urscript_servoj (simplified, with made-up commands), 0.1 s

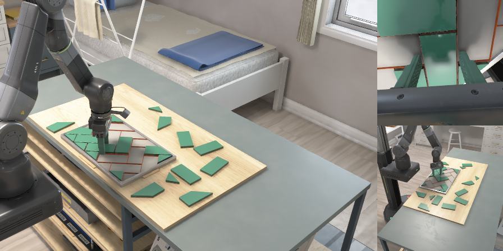R joints -12 38 114 0 28 57, 414 12 41, 0 0 -100, -71 -71 0, 58. Torso joints 457. Base. Camera -312 -1179 970, 59 62 -52, 73 -68 3
servoj([-0.2174, 0.6625, 1.9957, 0.0045, 0.4837, 1.0001])
rq_move(121)
set_torso([0.457])
set_base([0.000, 0.000, 0.0000])

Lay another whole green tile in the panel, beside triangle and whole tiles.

servoj([-0.2162, 0.6608, 1.9960, 0.0074, 0.4845, 0.9966])
rq_move(106)
set_base([0.000, 0.000, -0.0001])
